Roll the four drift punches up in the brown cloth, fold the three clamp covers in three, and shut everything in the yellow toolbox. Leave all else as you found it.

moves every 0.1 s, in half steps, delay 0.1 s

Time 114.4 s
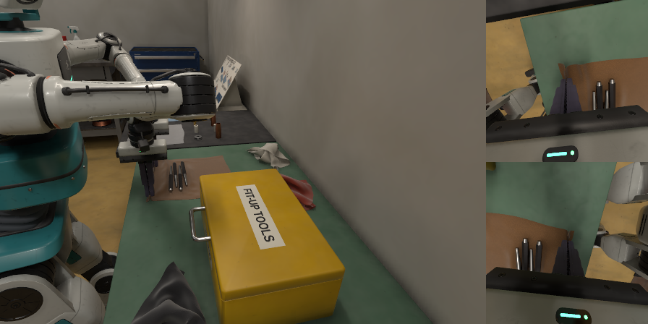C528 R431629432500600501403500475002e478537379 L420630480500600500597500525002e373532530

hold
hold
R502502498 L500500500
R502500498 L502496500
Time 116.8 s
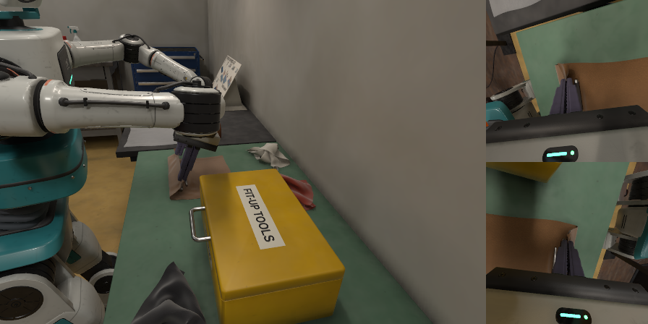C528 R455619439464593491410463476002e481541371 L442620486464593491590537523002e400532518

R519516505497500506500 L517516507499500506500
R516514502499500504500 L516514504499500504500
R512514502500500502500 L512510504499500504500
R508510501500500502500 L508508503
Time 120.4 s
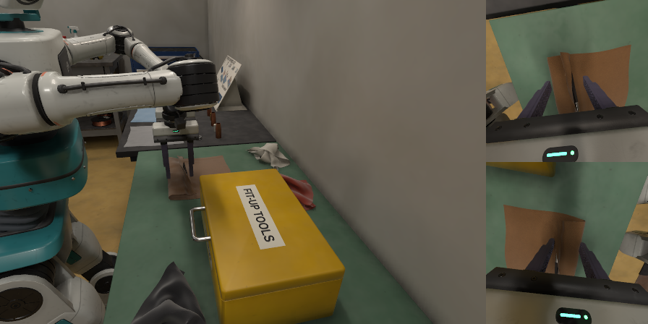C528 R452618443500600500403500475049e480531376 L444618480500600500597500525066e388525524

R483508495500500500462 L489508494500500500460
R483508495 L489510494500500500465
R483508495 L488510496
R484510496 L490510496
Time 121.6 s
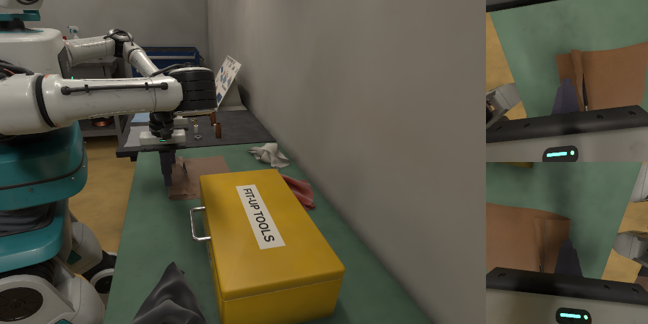C528 R443625441500600500403500475000e479534379 L438625478500600500597500525000e387529525

R500506500 L500506500
R500504500 L500504500
R500504500 L500504500
hold
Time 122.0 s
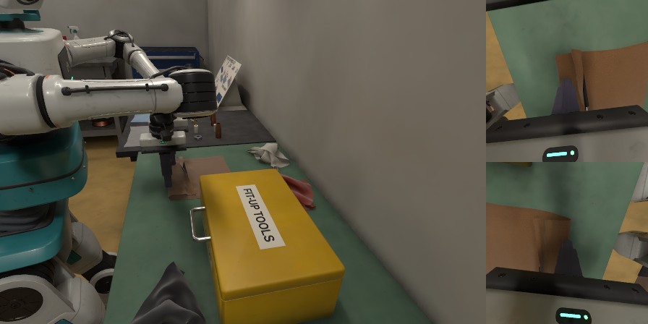C528 R443626441500600500403500475000e479535379 L438626478500600500597500525000e387529525

hold
R502502500 L502502500
R504502501 L504502501
R508502501 L506502501
R510502502e503494494 L508502503
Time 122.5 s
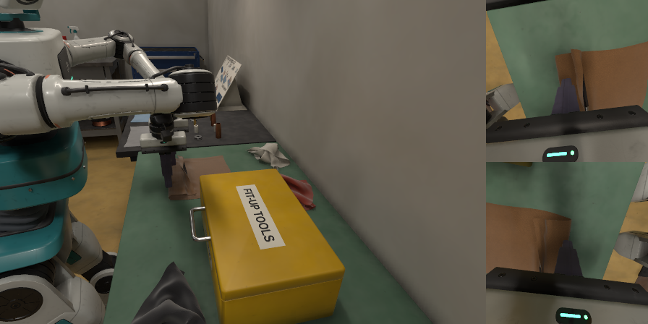C528 R444626441501600500403500475000e479535379 L438626478500600500597500525000e388529525

R512502502e500496500 L512502504
R512502502e503498494 L514502502
R514502504e503498494 L514502502
R516502504500500500500 L514502504
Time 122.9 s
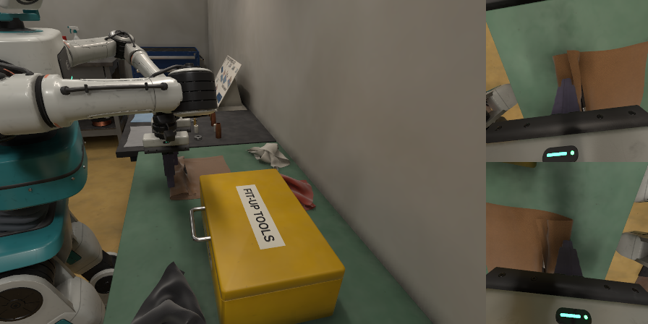C528 R446626441500600500403500475000e479535378 L440626478500600500597500525000e389530524

R516502504 L514502504
R516502504 L516502504
R516502504 L516502504
R516502502 L516502504
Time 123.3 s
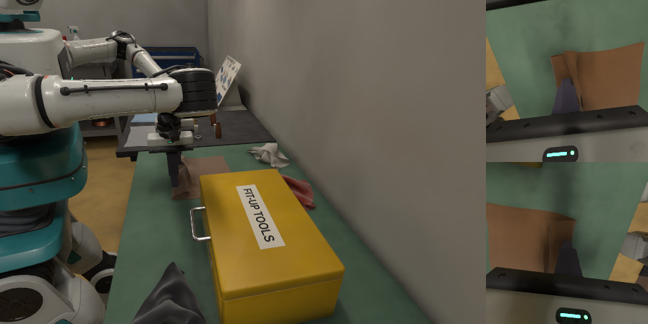C528 R449626442500600500403500475000e479535378 L443626479500600500597500525000e390530524

R516502502 L516502504
R517502505 L516500504
R517502505 L517500505e511494494
R517502505 L517502505
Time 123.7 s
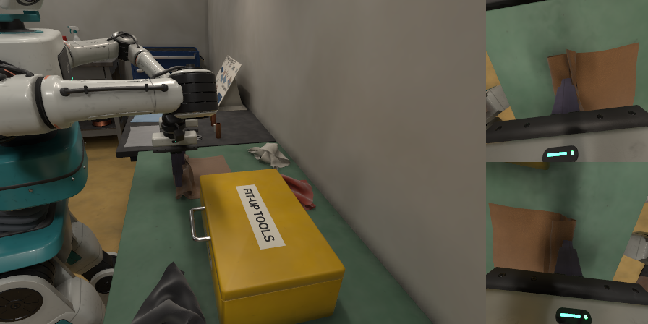C528 R452626443500600500403500475000e479535377 L447626480500600500597500525000e392530523

R518502503 L517500505
R514502502 L514500502
R512502504 L512500504
R510502504 L508502503
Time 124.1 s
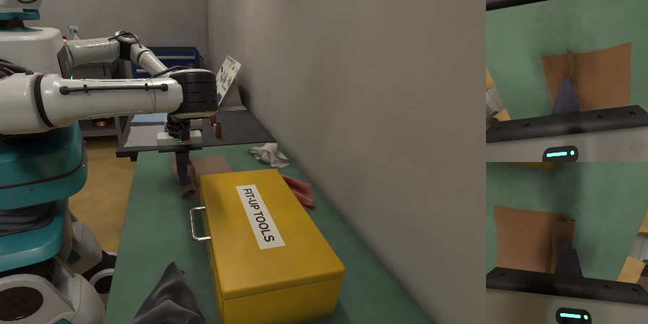C528 R455626444500600500403500475000e479535377 L450626481500600500597500525000e394530522

R506502501 L506502501
hold
hold
hold
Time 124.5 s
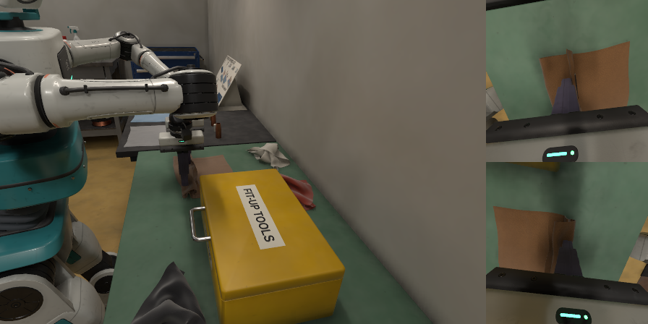C528 R456626444500600500403500475000e480535377 L451626481500600500597500525000e395530521

hold
R502498500500500500510 L500496500500500500510
R502492500500500500519 L500490500500500500519
R502484500 L498484500
R502478500500500500540 L496478499500500500540
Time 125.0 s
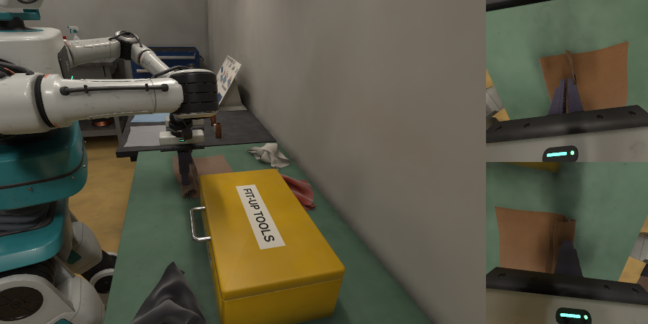C528 R456625444500600500403500475000e480535376 L451625481500600500597500525016e394530521

R504474503500500500540 L494474499500500500527
R504472503500500500540 L492472499500500502538
R504472501500500500538 L492472499
R506474501500500500537 L490476496500500500529
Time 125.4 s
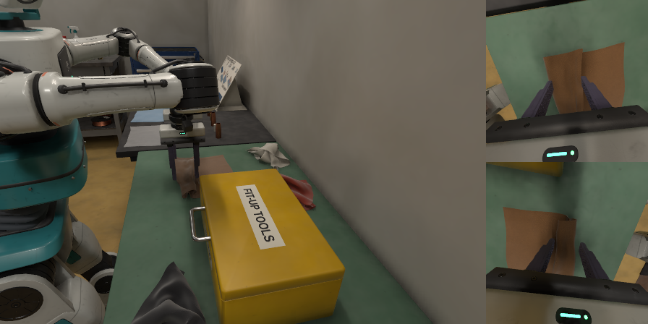C528 R457619444500600500403500475069e480532376 L450619481500600500597500525076e393527522

R506480501 L492480497
R504486501 L494486499
L496494499
hold
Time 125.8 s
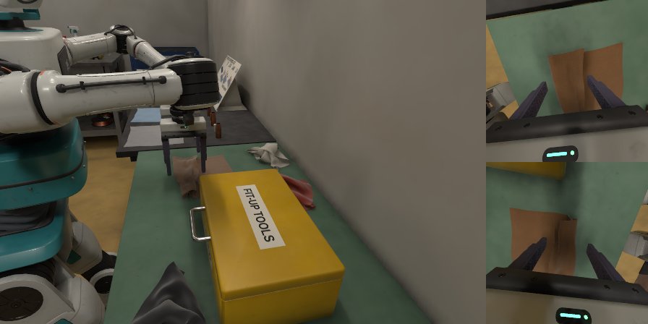C528 R458615444500600500403500475096e480530375 L448615480500600500597500525095e391525523

R500500500
hold
R500500502500500500492 L500500500500500500497
R500508502 L500506500
R500516502500500500477 L498516498500500500492
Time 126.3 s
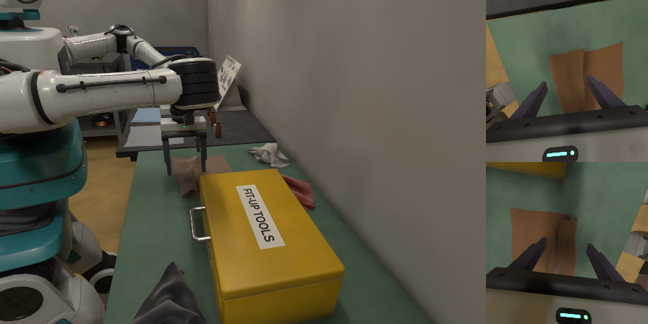C528 R458615445500600500403500475096e480530375 L448615480500600500597500525095e391525523

R500524502 L498524498
R500528502500500500490 L496528497500502500492
R500530502e496508510 L498530498
R500528502e499510506 L498530498500500500500
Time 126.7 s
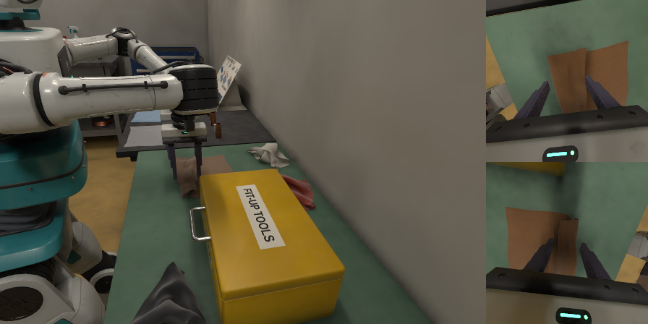C528 R458621445500600500403500475063e480533376 L448621480500600500597500525084e391527523

R500524502e499510504 L498526500
R500522500e500512502 L500522500e502506500
R500520500 L500520500e507502497
R500518500 L500518500e505504497
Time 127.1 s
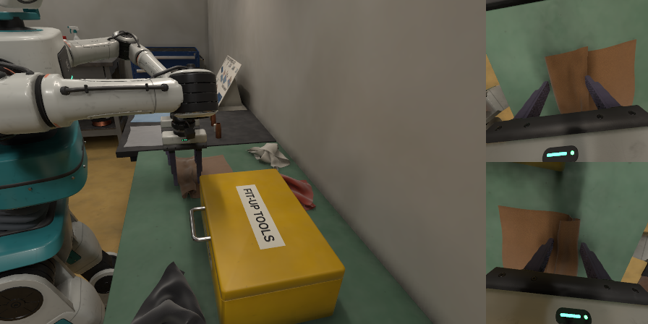C528 R458626445500600500403500475063e479535377 L447626480500600500597500525084e393530522

R500514500e500508500 L500514500
R500508500 L500508500
R500504500 L500504500
hold
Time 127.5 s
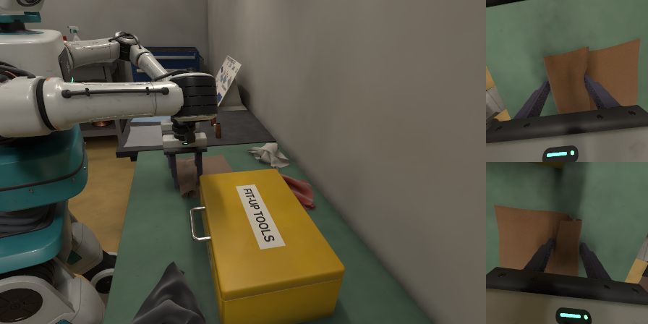C528 R458629445500600500403500475063e479537377 L447629480500600500597500525084e393530522

R500502500
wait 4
R500500500500500500496 L500500500500500500494
L502500500
hold
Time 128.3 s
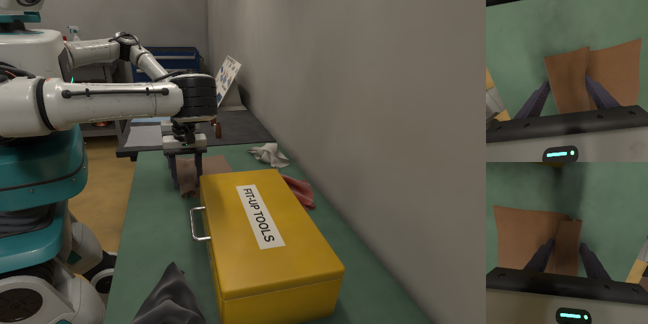C528 R458629445500600500403500475063e479537377 L447629480500600500597500525084e394531522

hold
hold
hold
R500500500500500500497 L500500500500500500495
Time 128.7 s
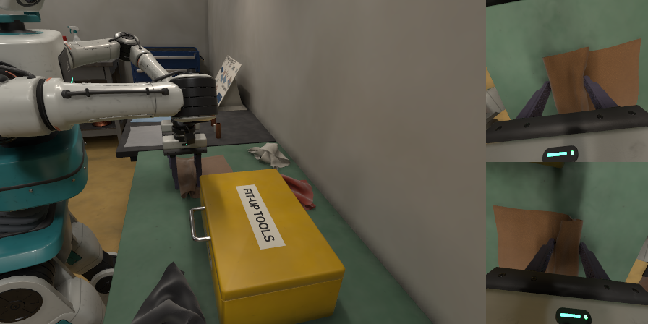C528 R458629445500600500403500475059e479537377 L448629480500600500597500525078e394531522

hold
L500500500500500500497
hold
hold
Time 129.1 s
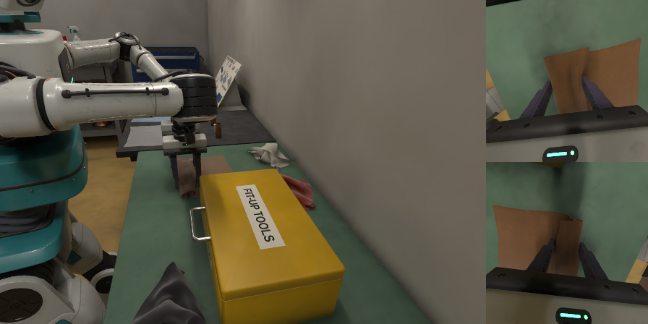C528 R458629445500600500403500475056e479537377 L448629480500600500597500525071e394531522

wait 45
R498500500500500500496 L500500500500500500496
hold
hold
hold
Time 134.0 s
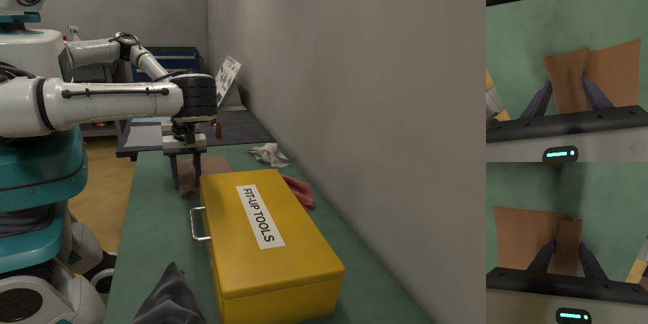C528 R458629445500600500403500475057e479537377 L448629480500600500597500525067e394531522

hold
L500502500500500500497
L500502500500500500496
L500500500
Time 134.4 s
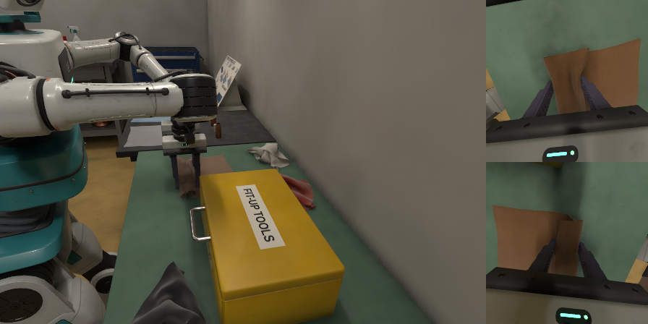C528 R458629445500600500403500475053e479537377 L448629480500600500597500525065e394531522

R500500500500500500497 L500500500500500500497
R500500500500500500497
L502500500
R500500500500500500497
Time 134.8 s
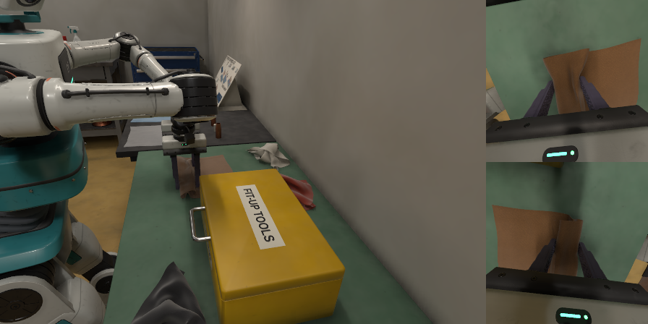C528 R458629445500600500403500475051e479537377 L448629480500600500597500525061e394531522

hold
hold
R502500500500500500497 L500500500500500500495
hold
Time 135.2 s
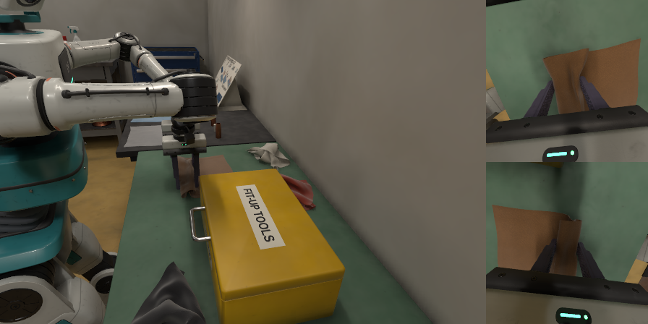C528 R458629445500600500403500475048e479537377 L448629480500600500597500525061e394531522

R500500500 L500500500500500500495
hold
hold
L500500500500500500497
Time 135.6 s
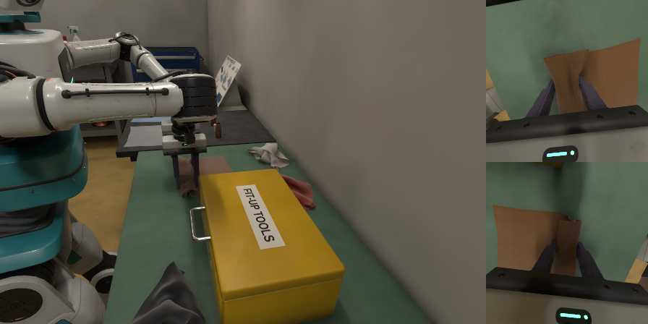C528 R458629445500600500403500475046e479537377 L448629480500600500597500525056e394531522

hold
hold
R500500500500500500497 L500500500500500500495
hold
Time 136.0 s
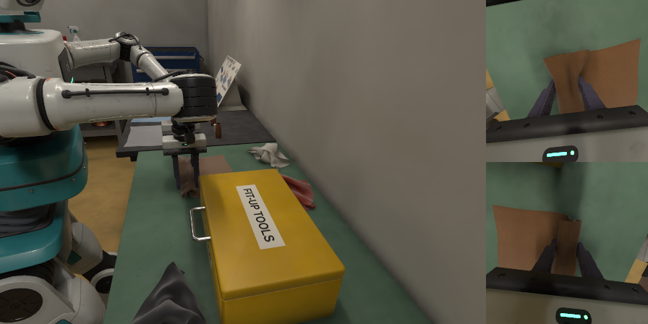C528 R458629445500600500403500475046e479537377 L448629480500600500597500525053e394531522

L502500500
hold
hold
hold
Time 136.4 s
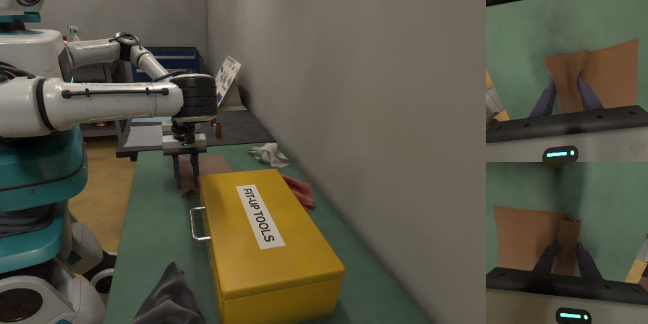C528 R458629445500600500403500475044e479537377 L448629480500600500597500525048e394531522

R500500500500500500496 L500502500500500500495
hold
L500500500
L500500500500500500497
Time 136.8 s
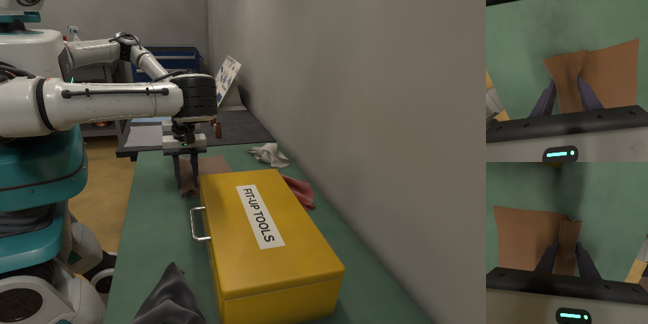C528 R458629445500600500403500475041e479537377 L448629480500600500597500525045e394531522

hold
hold
R500500500500500498495 L500500500500500500495
hold
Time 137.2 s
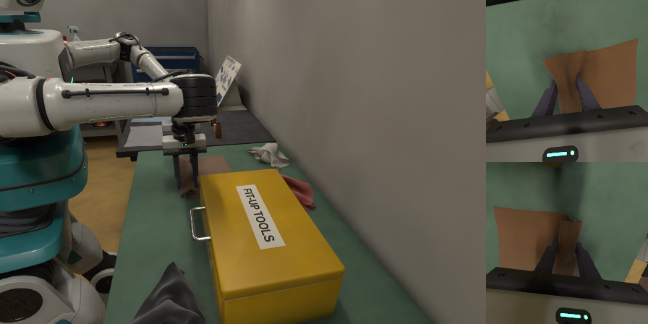C528 R458629445500600500403500475041e479537377 L448629480500600500597500525043e394531522

L500500500500500500495
hold
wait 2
R500500502500500500495 L500500500500500500495
hold
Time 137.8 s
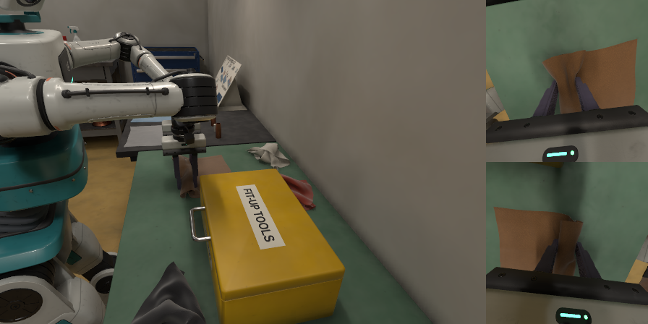C528 R458629445500600500403500475040e479537378 L448629480500600500597500525040e394531522

R500500500500500500504
hold
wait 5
R500500500500500500512 L500500500500500500511
hold
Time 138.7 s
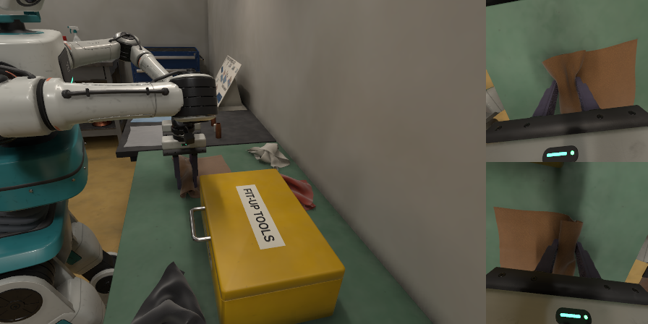C528 R458629445500600500403500474040e479537378 L448629480500600500597500525041e394531522

hold
hold
hold
hold
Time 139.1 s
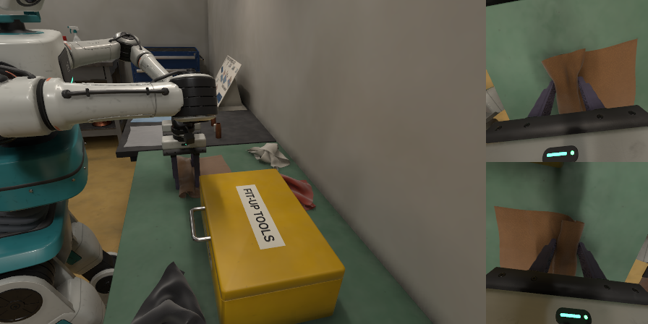C528 R458629445500600500403500474052e479537378 L448629480500600500597500525052e394531522

R500496500 L500496500
R500488500 L500488500
R500478500 L500478500
R500472500 L500472500
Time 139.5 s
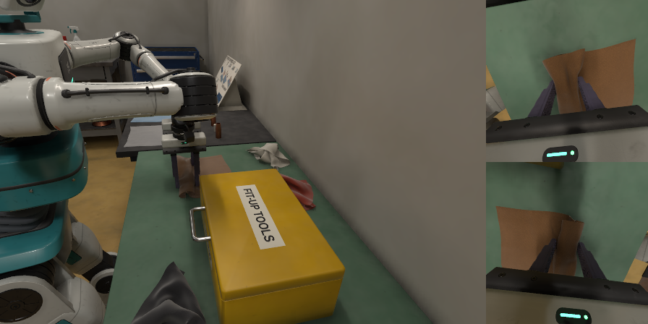C528 R458627445500600500403500474052e479536377 L448627480500600500597500525052e394530522

R502468500 L502468502
R504468499 L504468503
R518470499500500500492 L517470509500500500492
R542474502 L539474520
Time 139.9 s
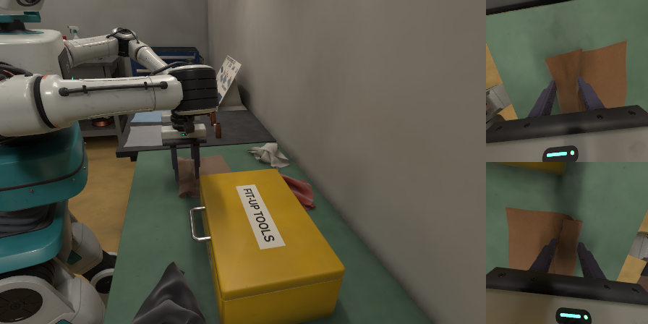C528 R458620445500600500403500474052e480533376 L449621481500600500597500525052e392527522

R566480506500500500484e504486488 L560478532500500500484
R580486506 L573486538
R582492507500500500485 L573494536500500500495
R576502508 L568502533
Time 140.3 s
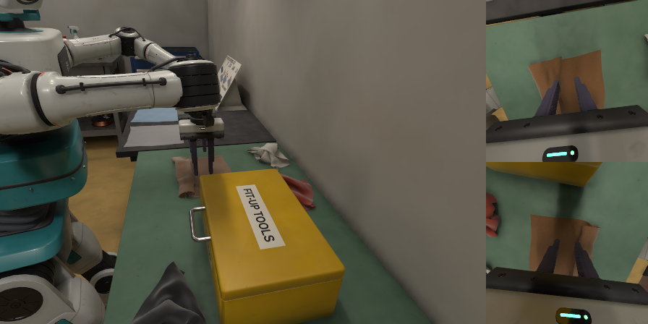C528 R474616446500600500403500475031e481531374 L463616488500600500597500525031e397526519

R569510509500500500497 L560510530
R562516508 L554516529
R552518506 L545516523500500498497
R540514506 L532514515
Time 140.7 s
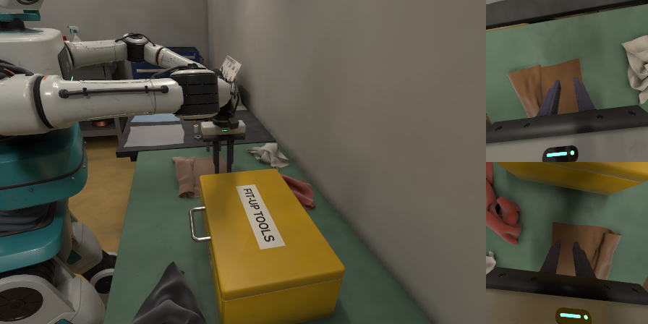C528 R488619448499600499403499474029e480534375 L476619494499600500597501525028e405530513

R524510504 L519512509
R510504502 L509504505
hold
L500500500
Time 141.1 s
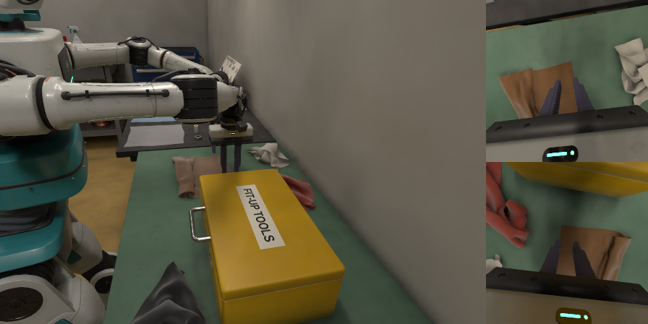C528 R493621448500600500403499474029e480537376 L479620496500600500597500525028e408533510

hold
R500504500 L500504500
R500510500 L500510500
R500518500 L500518500
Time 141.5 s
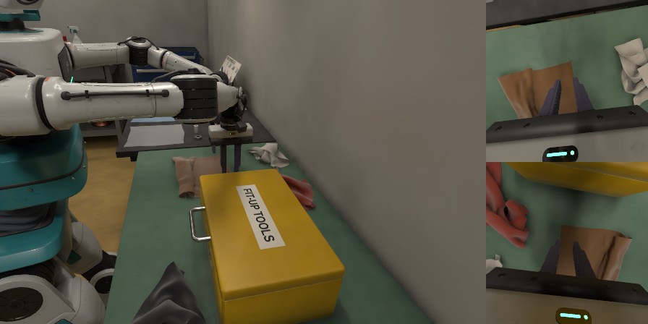C528 R493621448500600500403500474029e480537376 L479621496500600500597500525028e408533511

R500524500e498506502 L502524500
R500526500 L502526500
R500522500 L500524500
R500520500 L500520500
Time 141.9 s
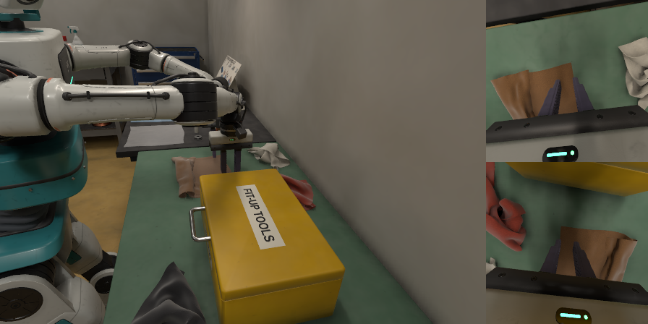C528 R493626448500600500403500474029e479539377 L479626496500600500597500525028e409536510

R502516500 L500516500
R500512500 L500512500
R500510502 L500508500
R500506502 L500506500
